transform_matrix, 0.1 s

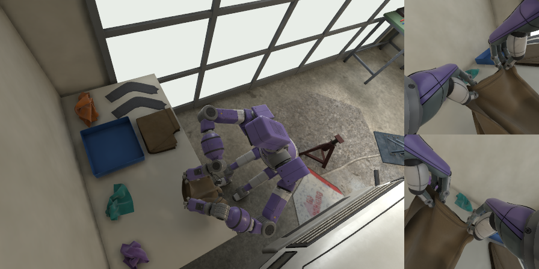R 578 -45 194, 21 -13 -97, 95 -22 24, 0, tips 17 47 121, 26 57 126, 3 53 125, -13 50 122. L 621 68 179, 11 -33 -94, -81 52 -28, 0, tips 21 -44 123, 31 -57 126, 4 -54 124, -12 -51 121. Base. Camera 846 242 1469, -33 -36 -87, -88 45 15
right matrix: 0.245 0.946 0.213 0.578 0.967 -0.221 -0.129 -0.045 -0.074 0.238 -0.968 0.194; gripper: 0.000; thumb: 0.017 0.047 0.121; index: 0.026 0.057 0.126; middle: 0.003 0.053 0.125; ring: -0.013 0.050 0.122
left matrix: -0.581 -0.806 0.111 0.621 -0.788 0.523 -0.325 0.068 0.204 -0.276 -0.939 0.179; gripper: 0.000; thumb: 0.021 -0.044 0.123; index: 0.031 -0.057 0.126; middle: 0.004 -0.054 0.124; ring: -0.012 -0.051 0.121
base: 0.000 0.000 0.000

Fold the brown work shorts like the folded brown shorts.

right matrix: 0.245 0.946 0.214 0.577 0.967 -0.222 -0.129 -0.045 -0.074 0.238 -0.968 0.194; thumb: 0.019 0.072 0.106; index: 0.019 0.036 0.116; middle: 0.004 0.044 0.120
left matrix: -0.583 -0.804 0.112 0.620 -0.786 0.525 -0.327 0.068 0.204 -0.278 -0.939 0.180; thumb: 0.020 -0.075 0.106; index: 0.019 -0.037 0.117; middle: 0.004 -0.048 0.120
base: 0.040 0.002 0.002
